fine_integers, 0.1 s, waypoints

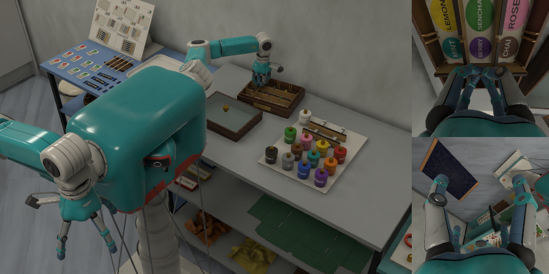R 309 -459 1306, 0 0 -100, 0 100 0, 126, tips 0 -73 123, 72 0 123, 0 72 123, -72 0 123. L -18 763 868, -3 -1 -100, 78 -63 -2, 3, tips 0 8 122, 9 0 122, 0 -9 122, -9 0 122. Base. Camera 916 -810 2109, -48 59 -65, 80 60 -3
30874,-45875,130588,-4,-31407,5,12610,0,-7256,12322,7241,0,12327,0,7240,12327,-7243,0,12326,-1797,76312,86772,-28295,-13453,501,338,0,761,12179,850,0,12211,0,-917,12234,-897,0,12216,0,0,0

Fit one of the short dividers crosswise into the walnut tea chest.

30930,-45888,130566,-10,-31406,7,12610,0,-7253,12323,7235,0,12329,0,7235,12329,-7235,0,12329,-1794,76311,85891,-28292,-13451,486,0,0,-1700,10245,-2648,0,8810,-100,2681,8928,2691,0,8938,11,5,0
